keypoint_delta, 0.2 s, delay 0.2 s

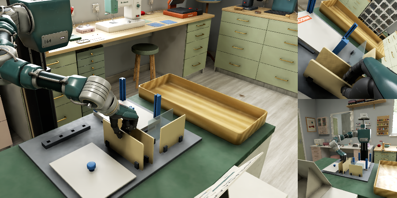R -75 543 758, 0 100 -1, 70 1 71, 0, tips 15 39 124, 23 53 125, 6 53 125, -10 40 59, -21 40 54. Base. Camera 650, 1 47 88, 100 -3 0

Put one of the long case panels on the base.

R499458500t501513495i498493497m499492496r500502496l500501498
